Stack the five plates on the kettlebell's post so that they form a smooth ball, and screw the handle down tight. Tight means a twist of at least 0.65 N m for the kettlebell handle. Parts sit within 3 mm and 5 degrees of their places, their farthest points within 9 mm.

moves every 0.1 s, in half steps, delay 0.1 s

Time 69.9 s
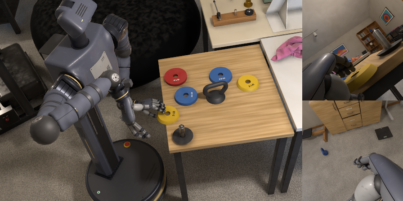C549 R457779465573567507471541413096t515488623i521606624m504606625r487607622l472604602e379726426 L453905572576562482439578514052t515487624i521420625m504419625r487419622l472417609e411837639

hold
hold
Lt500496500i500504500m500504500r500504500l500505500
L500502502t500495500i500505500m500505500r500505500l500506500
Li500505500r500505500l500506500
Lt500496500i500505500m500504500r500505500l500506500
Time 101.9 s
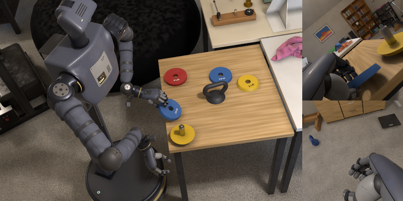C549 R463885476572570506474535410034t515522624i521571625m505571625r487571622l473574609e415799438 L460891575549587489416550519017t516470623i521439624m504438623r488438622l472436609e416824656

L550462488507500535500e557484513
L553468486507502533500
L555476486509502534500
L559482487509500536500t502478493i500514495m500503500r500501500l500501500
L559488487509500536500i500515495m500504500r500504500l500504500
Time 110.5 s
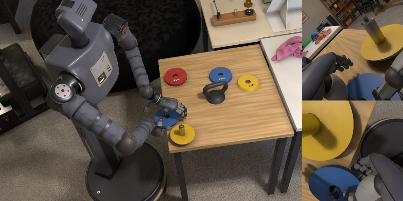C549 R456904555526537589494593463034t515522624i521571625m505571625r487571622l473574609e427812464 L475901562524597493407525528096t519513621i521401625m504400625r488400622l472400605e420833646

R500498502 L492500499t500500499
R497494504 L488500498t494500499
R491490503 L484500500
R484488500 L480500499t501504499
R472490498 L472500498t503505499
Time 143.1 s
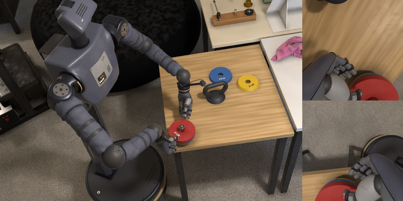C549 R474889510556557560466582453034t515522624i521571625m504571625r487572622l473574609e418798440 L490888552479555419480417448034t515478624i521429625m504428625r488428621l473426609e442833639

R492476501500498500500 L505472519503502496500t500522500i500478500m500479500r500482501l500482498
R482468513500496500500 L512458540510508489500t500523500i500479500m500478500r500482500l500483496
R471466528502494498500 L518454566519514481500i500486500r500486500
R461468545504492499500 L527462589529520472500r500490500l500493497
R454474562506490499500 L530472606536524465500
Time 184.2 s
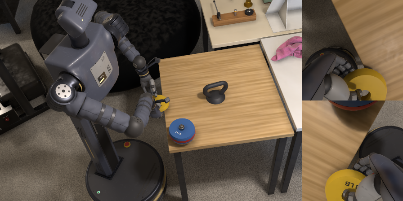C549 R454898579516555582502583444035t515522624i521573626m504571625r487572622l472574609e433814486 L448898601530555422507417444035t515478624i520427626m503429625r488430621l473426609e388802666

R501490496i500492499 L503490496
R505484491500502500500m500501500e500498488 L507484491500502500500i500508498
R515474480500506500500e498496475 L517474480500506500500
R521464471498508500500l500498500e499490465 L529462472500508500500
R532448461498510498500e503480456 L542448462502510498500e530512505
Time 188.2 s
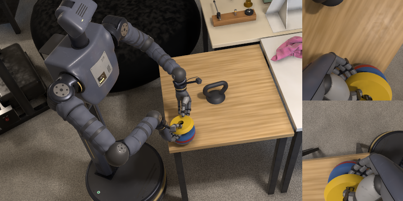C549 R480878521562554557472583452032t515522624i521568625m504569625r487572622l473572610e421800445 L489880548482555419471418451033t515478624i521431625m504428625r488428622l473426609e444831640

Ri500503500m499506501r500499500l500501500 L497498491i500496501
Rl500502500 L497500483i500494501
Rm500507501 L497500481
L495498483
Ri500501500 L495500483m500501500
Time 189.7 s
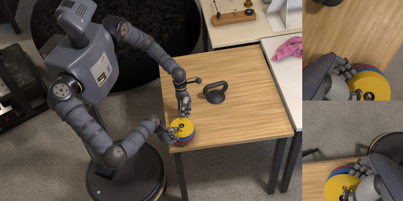C549 R477879517562553558472584453034t515522624i521571625m504571626r487572622l472574609e418800441 L489879547482556419471418451033t515478624i521429625m504429626r488428622l473426609e445831641

R486506474i500499500 L502502512
R486498474i500502500m500503500 L501500506
R491496480i500503500m500496499 L501500504
Rm500495499
Rm500495499
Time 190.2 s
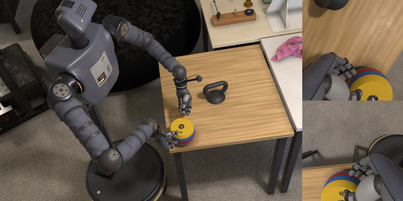C549 R474880511562553557472584453036t515522624i521570625m504576626r487572622l472574609e414799437 L489880551482555419471418451034t515478624i521429625m504428626r488428622l473426609e444829643

R500500500
L500498500t500503500i500497500m500498499r500497500l500498500
R498494498 L500488502t500511500i500489500m500489499r500489500l500492500
R497488495 L501476508500502500500t500512500i500488500m500488500r500488500l500489500
R495480493502500500500 L509466518500514490500
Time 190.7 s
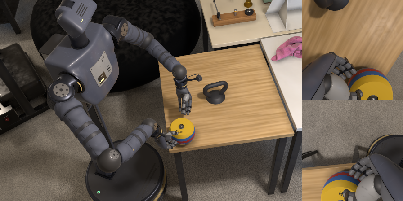C549 R474879511562553557472583452034t515522624i521571625m504571625r487572622l472574609e414799437 L489879551482555419471418451040t515481624i521426625m504426625r488425622l473423609e444829644

R494472489504498499500e483488481 L518462527499528478500
R491466480506496499500 L524470528499542467500
R484462475508494499500 L526484526498550461500
R479458464513492496500e462448456 L524494526499554457500
R474458458519490495500e463426454 L526496526499554455500
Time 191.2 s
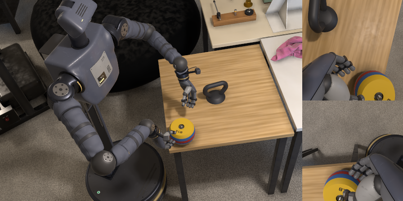C549 R471871507561551561474586455034t515522624i521571625m504571625r487572622l472574609e409794431 L494871558472560425441428464058t515490624i521417625m504416625r488416622l473415609e448820652

R475462456519490497500e466422460 L526494526497554455500
R476466460514492498500e466440470 L526494526497554457500
R481472469510494498500e467456477 L524496526499554455500
R484478473506496499500e480456485 L524494526499554455500
R489482480504498499500e495456493 L526494528499556455500
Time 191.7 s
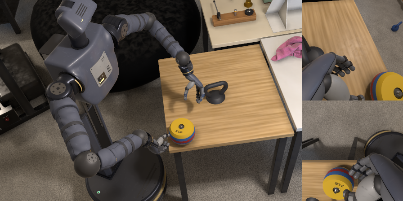C549 R465861497558539572480592466034t515522624i521571625m504571625r487572622l472574609e399777422 L501871565465572440409460505058t515490624i521417625m504416625r488416622l473415609e451808661

R492488487502498500500e499466496 L526494528499554457500
R495494493502498500500e502480498 L526494528498550459500e524452512
R499498496 L524494528498546463500
L526496528500542464500
L526496528500542464500e482522499
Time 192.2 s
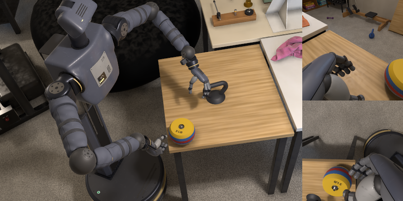C549 R463858494557537574481593468034t515522624i521571625m504571625r487572622l472574609e398770420 L508869573470584455413495549058t515490624i521417625m504416625r488416622l473415609e456796664

L526494530499544465500e468544495
L530494541498548463500e472550487
L541494551499554457500
L551494561499556455500
L562492570499556455500
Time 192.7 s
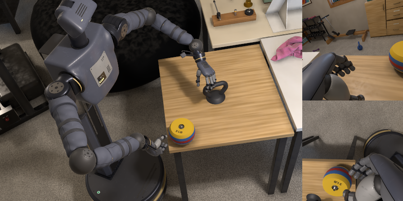C549 R463858494557537574481593468034t515522624i521571625m504571625r487572622l472574609e398769421 L517868584484592464444522580058t515490624i521417625m504416625r488416622l473415609e451805662

L562498570500550460500
L557508562500544464500
L539518536500532476500
L519526511500516488500
L504522499
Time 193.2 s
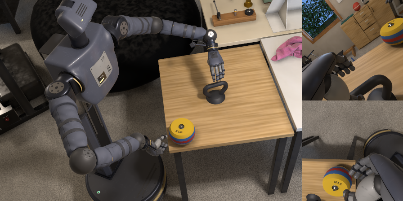C549 R463858494557537574481593468034t515522624i521571625m504571625r487572622l472574609e398769421 L532869600501594465491535593058t515490624i521417625m504416625r488416622l473415609e459812652

hold
hold
hold
L501514496t500497500i500502500m500502500r500502500l500501500
L503528492t500494500i500505500m500505500r500505500l500505500
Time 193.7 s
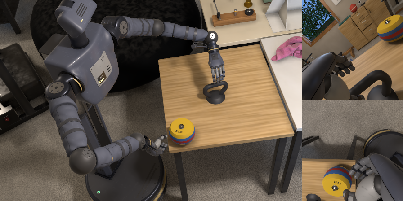C549 R463858494557537574481593468034t515522624i521571625m504571625r487572622l472574609e398769421 L533872599502594466494534594058t515490624i521417625m504416625r488416622l473415609e460814650

R500500500 L502542488t500494500i500505500m500505500
L502546486502498500500t500495500i500505500m500505500r500505500l500504500
L500542486t500496500i500505500m500505500r500505500l500504500
L502530488t500496500i500505500m500505500r500505500l500504500
L501518494t500496500i500505500m500505500r500505500l500504500
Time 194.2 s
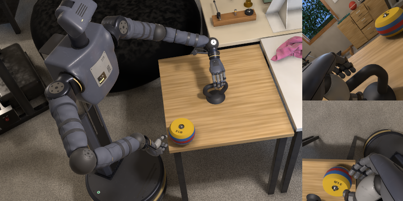C549 R463858494557537574481593468034t515522624i521571625m504571625r487572622l472574609e398769421 L533882596502594466493534594045t515483624i521423625m504423625r488423622l473420609e462818644

Lt500496500i500504500m500505500r500505500l500504500
Lt500496500i500504500m500505500r500505500l500504500
Lt500496500i500504500m500505500r500505500l500505500
Lt500496500i500504500m500505500r500505500l500505500
Lt500496500i500504500m500505500r500505500l500505500
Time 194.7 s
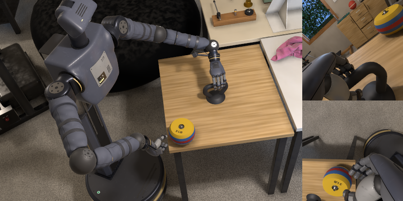C549 R463858494557537574481593468034t515522624i521571625m504571625r487572622l472574609e398769421 L534884596502594466493534594032t515477624i521430625m504431625r488430622l473427609e462819642

Lt500496500i500504500m500505500r500505500l500505500
Lt500496500i500504500m500505500r500505500l500505500
Lt500495500i500504500m500506500r500505500l500505500
Lt500495500i500504500m500506500r500505500l500505500
Lt500495500i500505500m500506500r500505500l500505500
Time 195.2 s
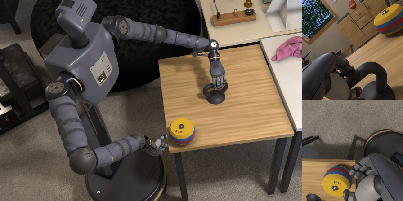C549 R463858494557537574481593468034t515522624i521571625m504571625r487572622l472574609e398769421 L534884596502594466493534594019t515472624i521436625m504438626r488438622l472435609e462819642

Lt500495500i500505500m500506500r500505500l500505500
Lt500495500i500499500m500506500r500505500l500505500
Lt500492497i500505498m500502498r500505500l500505500
Lt502476490i499513495m500505496r500504498l501502499
Lt504462480i499522491m501509494r501506497l501503499
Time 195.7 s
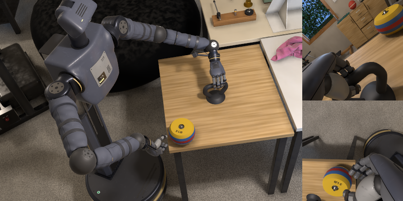C549 R463858494557537574481593468034t515522624i521571625m504571625r487572622l472574609e398769421 L534884596502594467493534594010t516467625i521439625m504445626r487444622l472441610e462819642

Lt505460478i499522490m501511494r501507497l502504499
Lt505463479i499522490r501506498l501504499
L498486500t504465481m500508496l501505499
L496474499
L497454493498498498500l502505499e489482531
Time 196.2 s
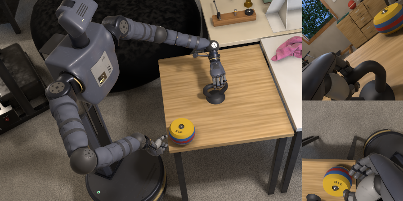C549 R463858494557537574480593468034t515522624i521571625m504571625r487572622l472574609e398769421 L534885596502594467493533594002t517462622i519442624m505448624r488447621l472442609e462819642

L494434487t504464480i502521491m500507496r500503499l501502499
L483410481498496500500
L472400471500494500500
L467396463500492498500
L461404453498492498500
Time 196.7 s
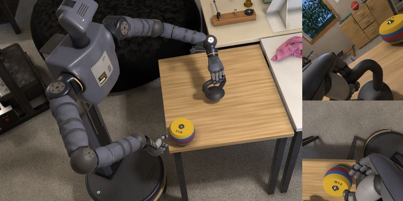C549 R464858494557537574480593468034t515522624i521571625m504571625r487572622l472574609e398769421 L531870592503594467490533594001t517461622i516441624m504449623r488450620l473445608e457813652

L456414443498490500500e481458542
L448428433498488500500e486458536
L439448426498484500500e489460531
L433464421498480500500e496462524
L435478421500480500500e506468513
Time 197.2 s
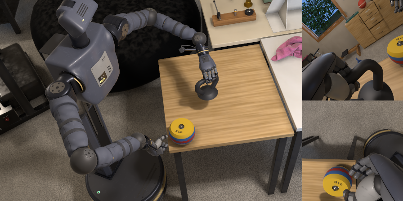C549 R463858494557537574480593468034t515522624i521571625m504571625r487572622l472574609e398770421 L519853576507594467480533592001t517461622i516441624m504449623r488450620l473445608e452803663

L439484426498482498500e510484502
L440486428496482497500e500516490
L440486428496482499500e478564474
L440486428498482500500
L439486426500480500500
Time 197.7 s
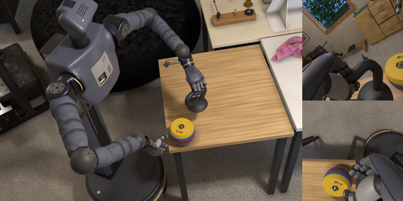C549 R464858494557537574480593468034t515522624i521571625m504571625r487572622l472574609e398770421 L503852556513594469465534587001t517461622i516441624m504449623r488450620l473445608e450807662

L437488423500482500500
L439490426498484498500
L444494433498486498500
L454496446500488500500
L464494460500492500500e460540443
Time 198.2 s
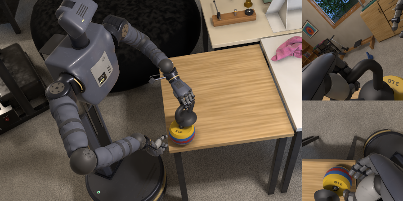C549 R463858494557537574480593468034t515522624i521571625m504571625r487572622l472574609e398770420 L488853537517594471451534580001t518461622i516441624m504449623r488450620l473445608e436833642

L475492476
L484490487
L492490497500500498500
hold
L496488501
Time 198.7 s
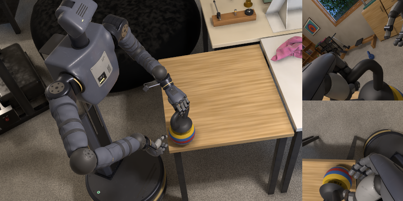C549 R463858494557537574480593468034t515522624i521571625m504571625r487572622l472574609e398770421 L483854530519594472448534579001t518461622i516441624m504449623r488450620l473445608e430839633

hold
L494490501
L493496503
L491502505
L489504504
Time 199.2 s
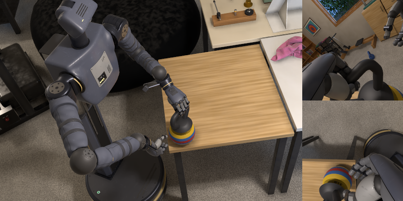C549 R463858494557537574480593468034t515522624i521571625m504571625r487572622l472574609e398769421 L483854530519594472448534579001t518461622i516441624m504449623r488450620l473445608e429839633

L489504504
L493502503
L496502501
L498500502
L498502502500502502500
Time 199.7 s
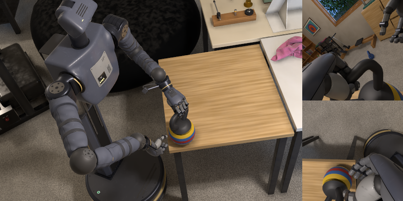C549 R463858494557537574481593468034t515522624i521571625m504571625r487572622l472574609e398769421 L481858531519594472448534578001t518461622i516441624m504449623r488450620l473445608e427839634

L499502504502510502500
L499500504502518502500
L502500502502528502500t503468482i504523491
L504498501502536502500
L506498503501538504500
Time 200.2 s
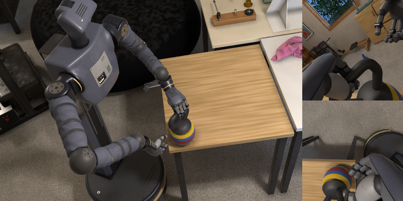C549 R463858494557537574481593468034t515522624i521571625m504571625r487572622l472574609e398770421 L481858530514594470459533585000t518458622i516441624m504450622r488451620l473445608e436835639

L504498503501538504500
L502498502502538502500
L502498502502538500500
L504498503502536500500
L502496500500536502500
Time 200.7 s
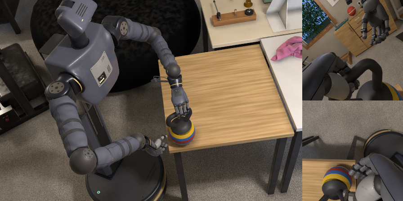C549 R463858494557537574481593468034t515522624i521571625m504571625r487572622l472574609e398770421 L481859531502595469490531595000t518458622i516441624m504451622r488451620l473445608e456822645

L498494502500538502500
L494492501500540500500
L492490501500538500500
L494490501500538500500
L494490501500540500500
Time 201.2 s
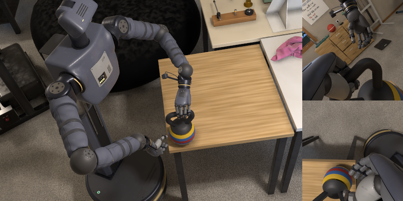C549 R463859494557537574480593468034t515522624i521571625m504571625r487572622l472574609e398770421 L483859531491595470521531593000t518458622i516440624m504451622r488451620l473445608e466817641

L493490503500534500500
L491490503500518500500
L491490503500506500500
hold
hold
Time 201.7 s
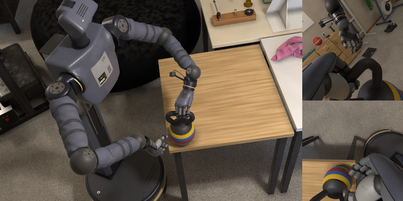C549 R463859494557537574480593468034t515522624i521571625m504571625r487572622l472574609e398769421 L483859531484595472541532586000t519458622i516440624m504451622r488451620l473445608e469818635

L497488504500500500500
hold
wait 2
L497488504
hold
hold
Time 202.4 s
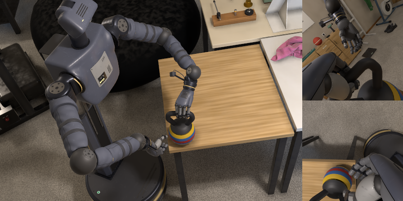C549 R463858494557537574480593468034t515522624i521571625m504571625r487572622l472574609e398769421 L483859531484595472541532586000t519458622i516440624m504451622r488451620l473445608e469818635

hold
L498498502t501474487i504519493m501504498
Lt500489496i502507498m500502499
Lt500501500i499500500m500499500r500499500l500499500
Lt500502500i498499500m499498500r500498500l500498500
Lt500503500i499498500m500497500r500496500l500497500
Lt500503500i499497500m500496500r500495500l500496500
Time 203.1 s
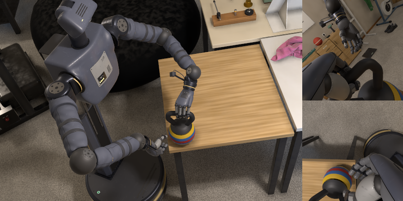C549 R463858494557537574481593468034t515522624i521571625m504571625r487572622l472574609e398769421 L483859531484595472541532586002t519461622i516438625m504449623r488450620l473444608e469818634

Lt498513501i500488500m500486501r500483501l500489501
Lt497523502i502481500m499472501r500474501l500482502
Lt497524502i503480501m500468501r500477502l500477501
Li502489500m500481501r500486501l499483500
Lt499508500i503497500m501493501r500491500l500490499
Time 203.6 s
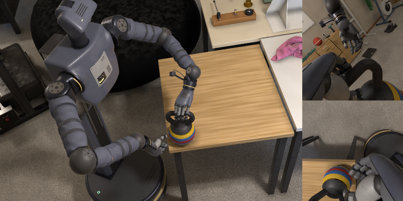C549 R463858494557537574481593468034t515522624i521571625m504571625r487572622l472574609e398770421 L482859531484595472541532586045t516481624i517420625m503423624r488425621l472425610e469818635

Li503501500m501501501l500495499
hold
Lt500501500
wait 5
L498496502498500502500
L495492503491502503500
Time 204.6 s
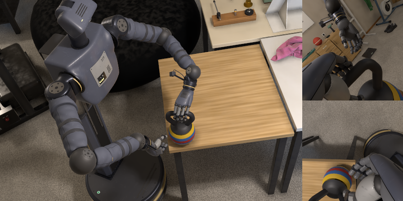C549 R463858494557537574481593468034t515522624i521571625m504571625r487572622l472574609e398770421 L482859531484595472541532586058t515490624i521417626m504417625r488416621l472414609e469818635

L499484508485502506500
L506474511478500509500
L510466516470498512500
L514464516468498513500
L522476503478498509500
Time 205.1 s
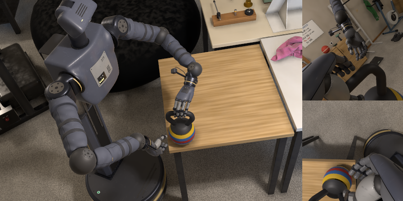C549 R463858494557537574481593468034t515522624i521571625m504571625r487572622l472574609e398769421 L483853533478588457539548579058t515490624i521417626m504417625r488416621l472414609e465819638

L530492487491498505500
L529500458500496502500
L521500430500496500500
L494500422500496498500
L461498427500494498500e505514468
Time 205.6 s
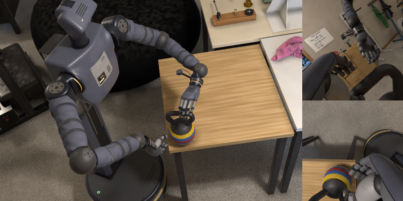C549 R463858494557537574481593468034t515522624i521571625m504571625r487572622l472574609e398770421 L489850526476582448534557575063t518495624i521417626m504417625r488416621l472414609e467823631

L432498453500494500500t497491501e488510500
L415496485498494500500t500490501e474506526
L421496526498494500500t503489501e463496555
L434500561500494502500t508492501e460484577
L465504582502494502500t513499501
